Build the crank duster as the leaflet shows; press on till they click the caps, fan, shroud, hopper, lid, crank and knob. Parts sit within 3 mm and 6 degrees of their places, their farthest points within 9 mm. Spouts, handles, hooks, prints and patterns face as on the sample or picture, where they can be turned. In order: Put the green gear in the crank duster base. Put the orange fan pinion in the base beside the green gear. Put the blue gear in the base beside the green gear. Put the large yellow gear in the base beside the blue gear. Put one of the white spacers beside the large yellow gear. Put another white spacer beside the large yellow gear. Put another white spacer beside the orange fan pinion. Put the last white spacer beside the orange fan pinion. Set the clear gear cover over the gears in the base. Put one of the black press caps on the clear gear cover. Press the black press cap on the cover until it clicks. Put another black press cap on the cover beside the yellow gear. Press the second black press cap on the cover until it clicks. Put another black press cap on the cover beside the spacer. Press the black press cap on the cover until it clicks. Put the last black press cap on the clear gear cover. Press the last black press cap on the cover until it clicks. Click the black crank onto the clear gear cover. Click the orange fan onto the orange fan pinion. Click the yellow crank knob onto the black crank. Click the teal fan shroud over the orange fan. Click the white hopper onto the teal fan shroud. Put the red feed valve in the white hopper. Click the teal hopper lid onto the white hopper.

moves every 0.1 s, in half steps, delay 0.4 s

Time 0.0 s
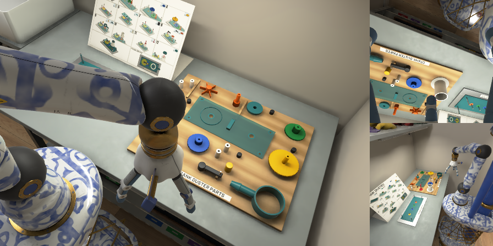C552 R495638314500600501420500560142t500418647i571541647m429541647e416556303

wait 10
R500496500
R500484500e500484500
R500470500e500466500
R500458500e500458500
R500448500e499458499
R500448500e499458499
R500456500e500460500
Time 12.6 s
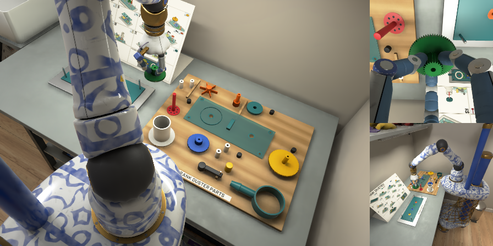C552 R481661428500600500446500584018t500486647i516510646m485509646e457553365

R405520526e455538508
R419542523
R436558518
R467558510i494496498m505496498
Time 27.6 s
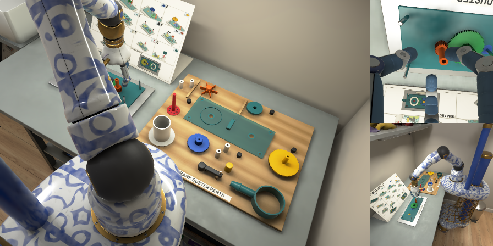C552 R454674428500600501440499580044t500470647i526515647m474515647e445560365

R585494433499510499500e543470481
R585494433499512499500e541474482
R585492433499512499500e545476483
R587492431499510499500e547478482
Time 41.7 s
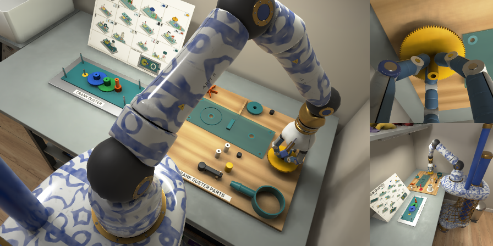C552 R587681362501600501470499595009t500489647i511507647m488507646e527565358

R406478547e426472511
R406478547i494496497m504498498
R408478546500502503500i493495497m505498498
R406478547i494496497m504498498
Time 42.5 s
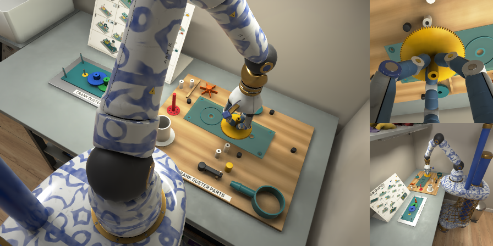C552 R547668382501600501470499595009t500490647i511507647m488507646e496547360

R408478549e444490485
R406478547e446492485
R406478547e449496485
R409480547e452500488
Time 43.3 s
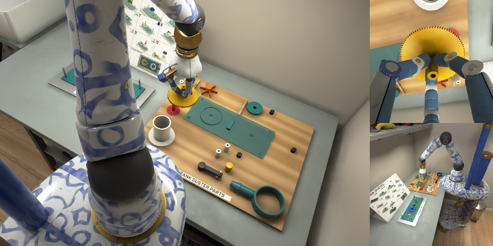C552 R505658403501600501470499595009t500490647i511507647m488507647e468542354

hold
hold
hold
hold
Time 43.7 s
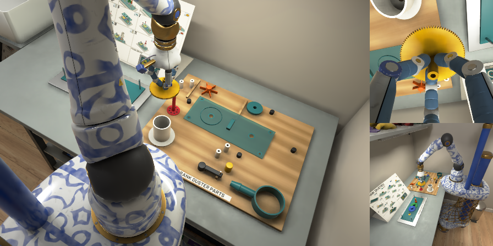C552 R492659409500600501470500596009t500490647i511507647m488507647e461543355

B500503500
B500509500
B500515500
B500520500
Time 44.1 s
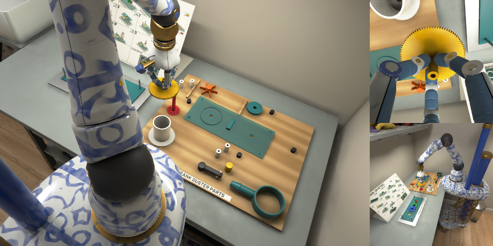C552 R492659409500600501470499595009t500490647i511507647m488507647e461543355

B500525500
B500531500
B500536500
B499539500
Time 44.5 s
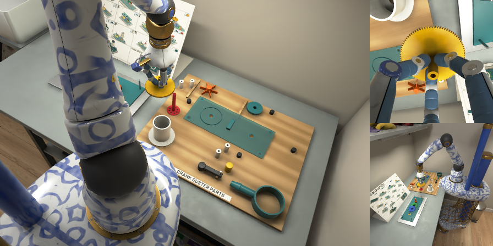C552 R488659411500600501470499595009t500490647i511507647m488507647e458543357

B499542500
B500545500
B500547500
R499500501 B500549500
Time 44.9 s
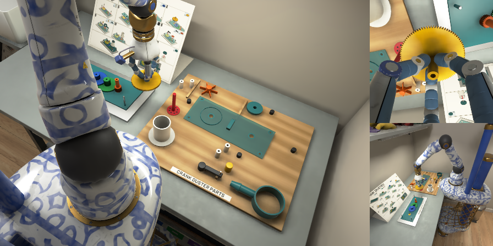C552 R475659418500600501470499595009t500490647i511507647m488507647e446543363

B500549500
B500548500
B499547500
B499546500
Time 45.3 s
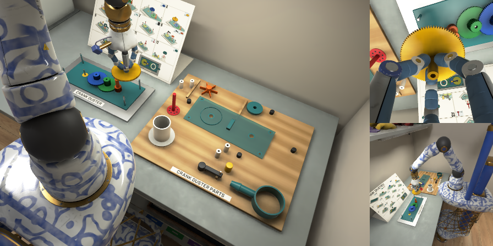C552 R457659428500600501470499595009t500490647i511507647m488507647e429543372

B500543500
B500540500
B500537500
B500533501
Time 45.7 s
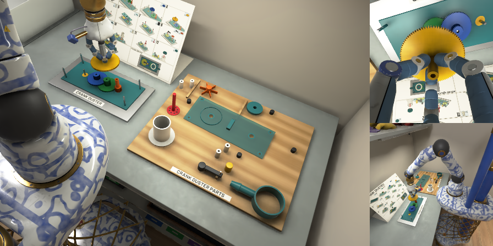C552 R438659438500600501470499595009t500490647i511507647m488507647e409543383

B500528501
B499523500
B499517500
B500511500
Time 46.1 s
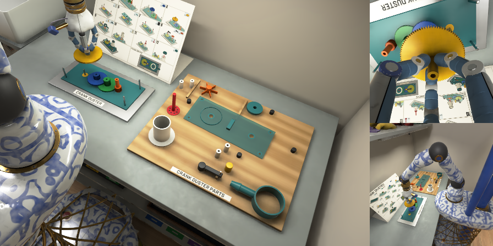C552 R422659446500600501470499595009t500490647i511507647m488507647e393543391

B500505500
hold
Rt500506497i494495497m505497497
hold
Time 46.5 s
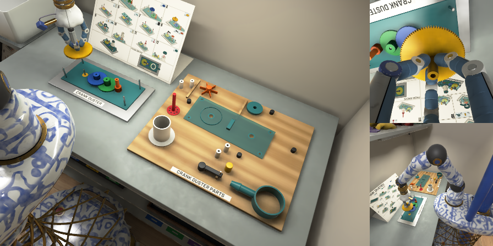C552 R414659451500600501470499595009t500490647i511507647m488507647e384543396

hold
R500500500t500505498i495495497m504498498
R499508499t500504498i495496497m503498498
R497538500500498500500
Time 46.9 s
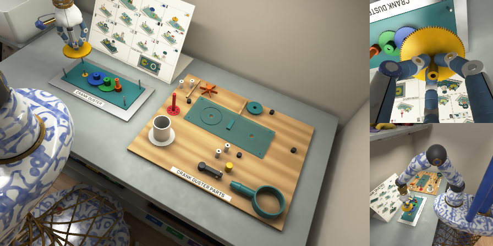C552 R414659451500600501470499595009t500490647i511507647m488507646e383543397

R497568500
R500570500
R501554499t500505498i494495497
R501528499i493495496m505497498
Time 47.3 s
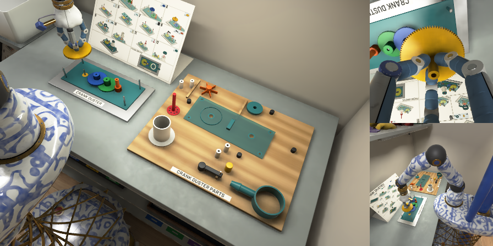C552 R413661451500600501470499595009t500490647i512507647m488508646e383544397

Rt500506497
hold
hold
R500498500
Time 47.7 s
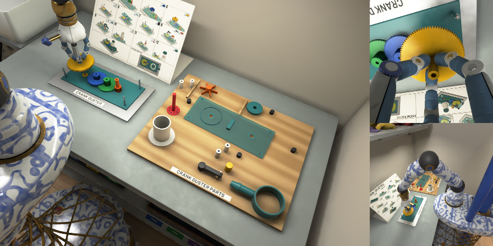C552 R413675451500600500469500595009t500490647i511507647m488508646e384550405

hold
R501502499
R504506499501500501500
R506510500
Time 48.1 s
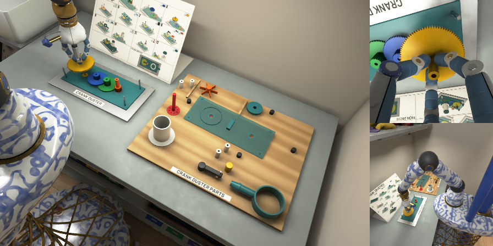C552 R413675451500600501469499595009t500490647i511507647m488508646e384550406

R504510499
R500508500
R500508500
R500510500
R500512500
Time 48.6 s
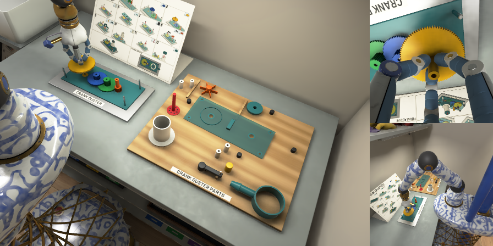C552 R414676451499600501469498595009t500490647i511507647m488508646e385551407

R500508500
hold
hold
R500514500t500504498i495497497m504497498e496512510
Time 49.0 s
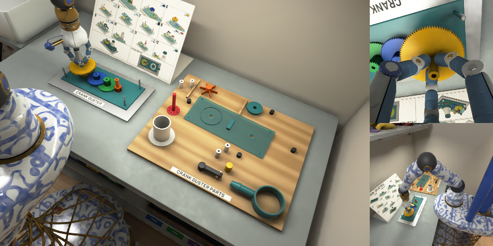C552 R414679451499600501469498595009t500490647i511507647m488508646e386552408

R500528500t500501499i498499499m501499499
R500526500t500499500i501500500m499500500
R500516500t500499500i501500500m499501500
R500508500t500499500i502501500m499502500
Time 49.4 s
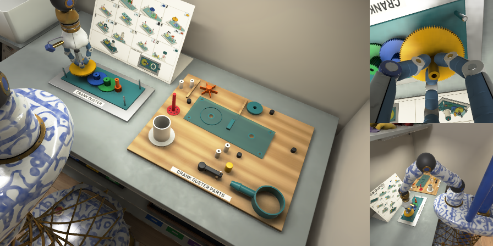C552 R414680451499600501469498595009t500490647i511507647m488508646e386553409

Rt500498500i502501500m498502500
Rt500493500i505503500m495503500
Rt500492499
Rt500495499i502501499m498501500
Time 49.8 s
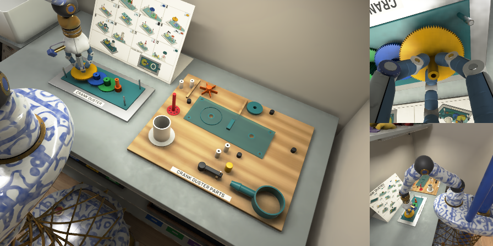C552 R414685451499600501469499595012t500488647i512507647m486508646e386556412

Rt500498500i501500499
Rt500494500i505503499m496502500
R500498500t500489500i510506500m491505500
R500496500t500484500i514508500m486507500
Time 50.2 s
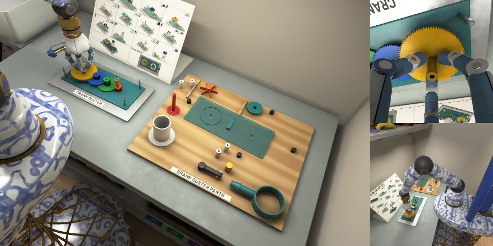C552 R414685451499600501469498595021t500482647i516509647m483511646e386556412

Rt500484500i515508500m486508500
R500496500i510506500
R500490500t500495500m495503500
R504472499
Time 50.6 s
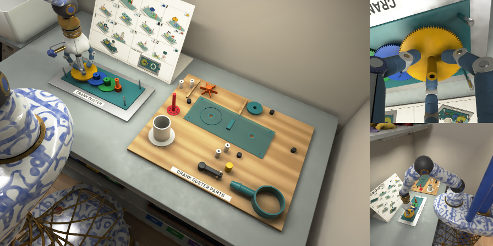C552 R414685451499600501469498595037t500473646i523513646m477514646e386556412

R513454499500502500500
R538442496500510500500
R567440494500518500500
R589450491499528501500
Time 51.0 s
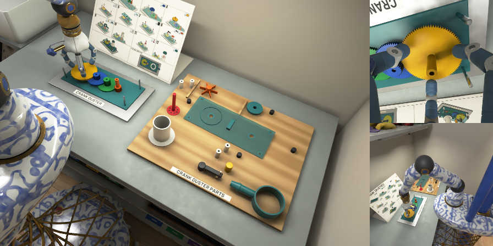C552 R414683451499600501469499595064t500460647i534520646m466520646e386555411

R599464490497536500500e531500506
R600472491499542499500e530508513
R600476491500544500500e534512514
R603478488500548500500
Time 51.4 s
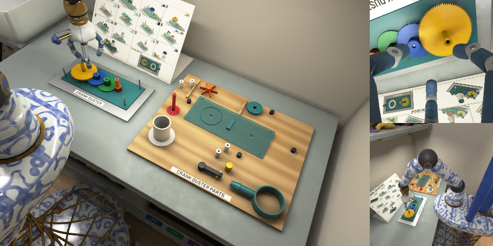C552 R425671450499600502479498598064t500460647i535520646m465520646e389549406

R603476488500550497500
R602476490500550497500
R603476491499552499500
R602478490500550500500e548530523
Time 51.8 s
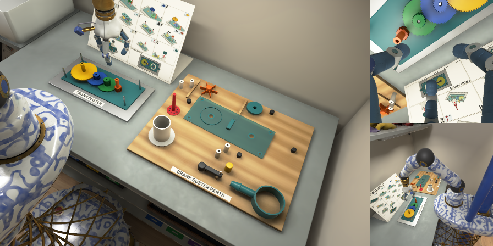C552 R448664448499600501512499599064t500460647i535520646m465520646e397550408

R603476488501550499500
R602476490500546497500
R602478490499542499500
R600480491501538499500
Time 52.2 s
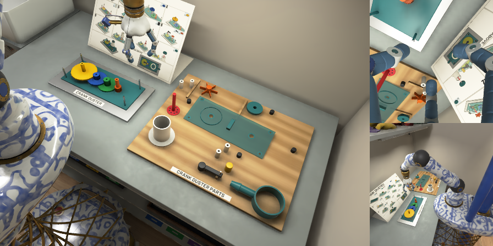C552 R471659446500600500549500587064t500460647i535520646m465520646e407555412

R595484491501532499500
R571500492501520499500e552538502
R544514496501510499500
R521512499
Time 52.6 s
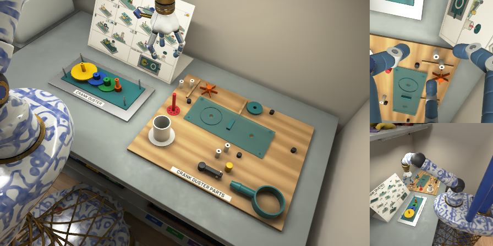C552 R494654444500600500576500565064t500460647i535520646m465520646e420563416

hold
hold
hold
hold
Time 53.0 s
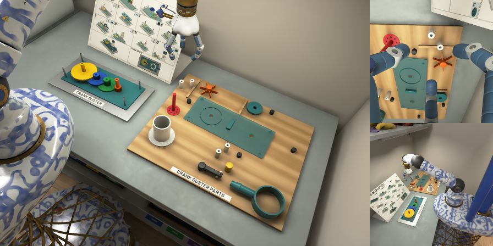C552 R507655443500600500584500554064t500460647i535520646m465520646e433571416

R499506499t500503500i498499500m502499500
R499516499t500505500i496497500m504497500
R499528499t500505500
R500540497t500505500i496498500m504498500
